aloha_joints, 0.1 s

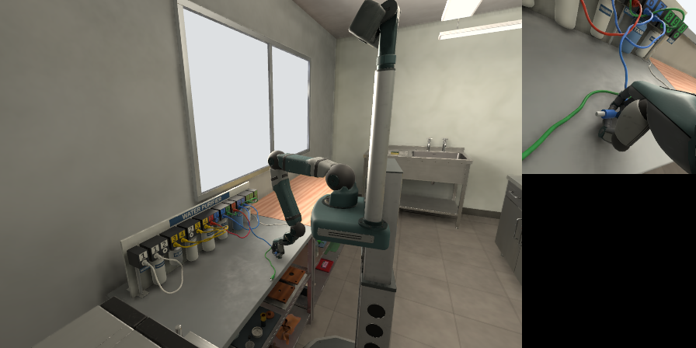R joints 24 78 128 -66 21, 380 -116 -4, 15 17 -97, 75 -66 0, 0, tips 18 36 106, 19 59 107, 7 43 72. Torso joints 794. Base. Camera -6 1002 768, 37 -90 -25, -93 -37 -4
[0.426, 1.368, 2.242, -1.146, 0.374, 0.00, 0.018, 0.036, 0.106, 0.019, 0.059, 0.107, 0.007, 0.043, 0.072, 0.794, 0.000, 0.000, 0.000]

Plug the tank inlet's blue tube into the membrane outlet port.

[0.430, 1.404, 2.235, -1.214, 0.530, 0.00, 0.018, 0.037, 0.107, 0.019, 0.059, 0.107, 0.007, 0.043, 0.073, 0.794, 0.000, 0.000, 0.000]
